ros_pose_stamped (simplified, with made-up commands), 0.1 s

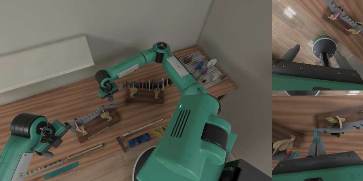R 554 -78 216, -1 0 -100, 34 94 0, 5. L 477 254 380, -1 0 -100, 0 -100 0, 110. Base. Camera 122 159 994, 37 -41 -83, -78 -62 -4
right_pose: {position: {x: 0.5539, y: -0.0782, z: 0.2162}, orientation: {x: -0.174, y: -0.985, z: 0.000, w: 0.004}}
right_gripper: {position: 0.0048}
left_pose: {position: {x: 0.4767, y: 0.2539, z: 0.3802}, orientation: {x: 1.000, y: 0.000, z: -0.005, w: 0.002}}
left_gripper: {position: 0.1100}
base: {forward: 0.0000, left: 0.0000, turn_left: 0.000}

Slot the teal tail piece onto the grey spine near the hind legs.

right_pose: {position: {x: 0.5540, y: -0.0777, z: 0.2124}, orientation: {x: -0.174, y: -0.985, z: -0.001, w: 0.001}}
right_gripper: {position: 0.0000}
left_pose: {position: {x: 0.4768, y: 0.2541, z: 0.3801}, orientation: {x: 1.000, y: 0.000, z: -0.005, w: 0.002}}
base: {forward: 0.0000, left: -0.0001, turn_left: 0.000}
